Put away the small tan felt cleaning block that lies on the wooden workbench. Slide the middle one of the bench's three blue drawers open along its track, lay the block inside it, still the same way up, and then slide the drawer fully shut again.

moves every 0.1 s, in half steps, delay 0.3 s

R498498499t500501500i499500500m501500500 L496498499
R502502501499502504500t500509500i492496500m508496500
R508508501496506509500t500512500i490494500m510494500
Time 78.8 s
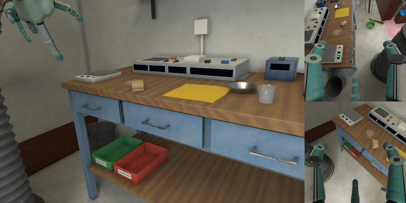C518 R430496414506564576594522474142t500418647i571541647m429541647e409517336 L354483517566565461470475408142t500582647i571459647m429459647e271498549

R518518503493512517500t500511500i491494500m509494500
R529528503490518524500t500508499i491495499m509495499
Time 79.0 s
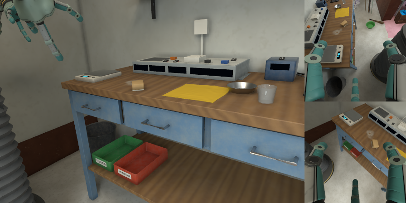C518 R431496414506565576594522474142t500421647i569540647m431540647e409517336 L354483517566565461470475408142t500582647i571459647m429459647e271498549

R535536505488522530500t500506500i491495500m509495500 L497498501
R539538505487524533500t500505500i491495500m509495500
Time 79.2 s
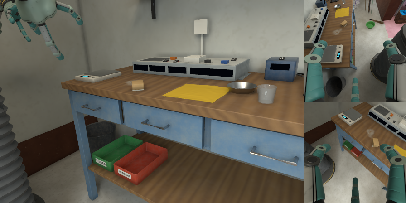C518 R432498414505566575592526470125t500429647i561535647m439535647e409517336 L354483517566565461470475408142t500582647i571459647m429459647e271498549

R541540506487524533500t500506500i490494500m510494500
R541540506487524533500t500507500i490494500m510494500
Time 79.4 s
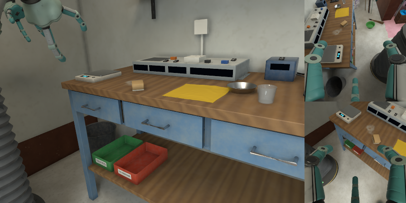C518 R436501414504570572587534463114t500434647i556532647m444532647e409515336 L354483517566565461470475408142t500582647i571459647m429459647e271498549

R541540506488524534500t500508500i490494500m510494500
R541540506488526534500t500508500i490494500m510494500
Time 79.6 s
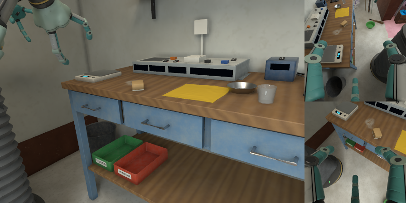C518 R440506415501573568579541455104t500437647i551529647m449529647e411514336 L354483517566565461470475408142t500582647i571459647m429459647e271498549

R541540506487526533500t500508500i490494500m510494500
R541540506487524533500t500508500i490494500m510494500
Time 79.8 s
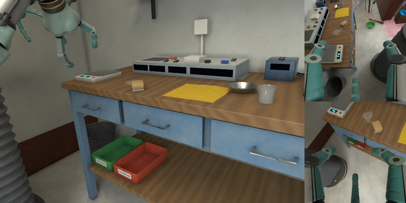C518 R444510415498576565570548447092t500441647i545526647m455526647e412512337 L354483517566565461470475408142t500582647i571459647m429459647e271498549

R541540506487524533500t500508500i489494500m511494500
R541540506487524533500t500511500i489494500m511494500e526482521
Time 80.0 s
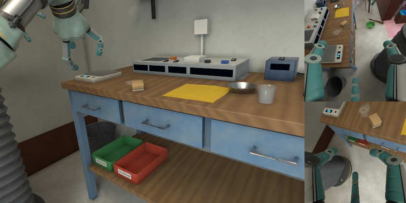C518 R448514416494578563560553440080t500446647i539523647m461523647e414511337 L354483517566565461470475408142t500582647i571459647m429459647e271498549

R541540506487526533500t500512500i490494500m510494500
R541540506487526533500t500512500i495497500m505497500
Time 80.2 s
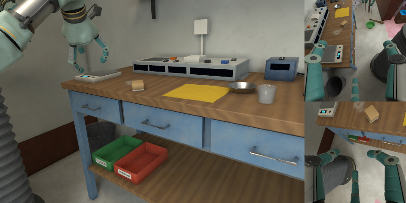C518 R451517416491579560552556435071t500450647i535520647m465520647e415509338 L354483517566565461470475408142t500582647i571459647m429459647e271498549

R542542504489526532500t500512500i496498500m504498500
R542544504489526532500t500503499i498499499m502499499
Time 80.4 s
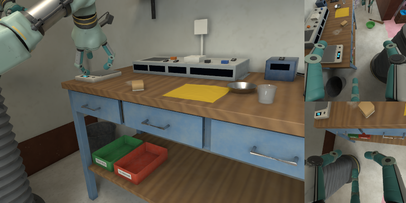C518 R456522417485581557537558427053t500458647i527516647m473516647e418507341 L354483517566565461470475408142t500582647i571459647m429459647e271498549

R543548504492528531500t500508497i488493495m512493495
R544550503494530530500t500504500i499500500m501500500
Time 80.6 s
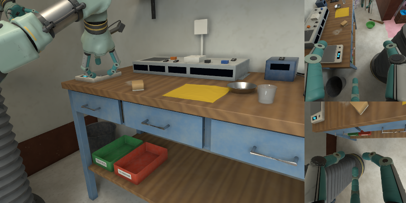C518 R460526418481581555524558422045t500466647i525514647m475514647e421504343 L354483517566565461470475408142t500582647i571459647m429459647e271498549

R542552502498534527500t500508499i492495497m508495497
R539554500499536525500t500515495i484491492m516491492
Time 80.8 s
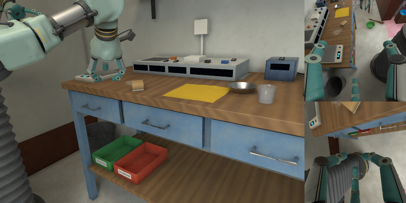C518 R464531418477581554511558419039t500468646i522513646m478513646e423503345 L354483517566565461470475408142t500582647i571459647m429459647e271498549

R533550503498538521500t500501500i501500500m499500500e503540531
R527542502499540519500t500497502i509505503m491505503
